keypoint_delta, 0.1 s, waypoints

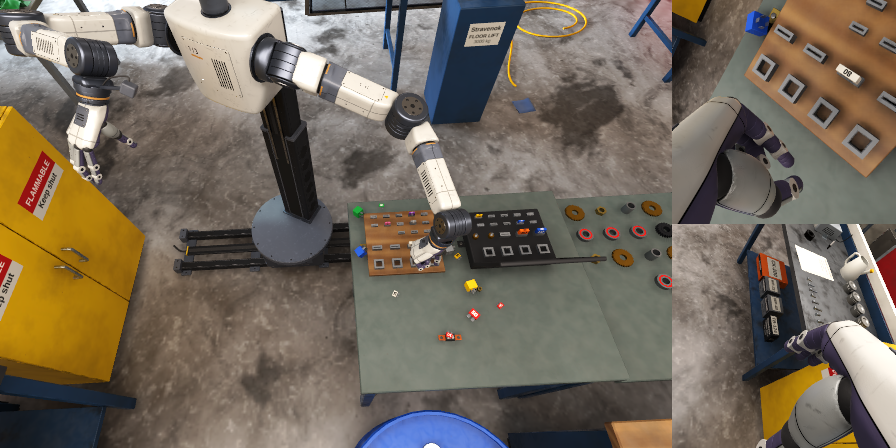R -539 639 553, 0 100 0, -46 0 -89, 96, tips 15 -12 123, 21 106 124, 4 106 125, -13 107 122, -28 104 102. L 247 1018 455, 40 90 -20, 88 -43 -20, 2, tips 15 -34 124, 16 -59 126, 6 -44 75, -10 -40 66, -22 -39 59. Base. Camera 2019, -3 86 50, 100 4 0

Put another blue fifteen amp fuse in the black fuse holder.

R500501501 L464520497509492485511498505t500500500i499499500m501500500r501500500l500500500 B500500501
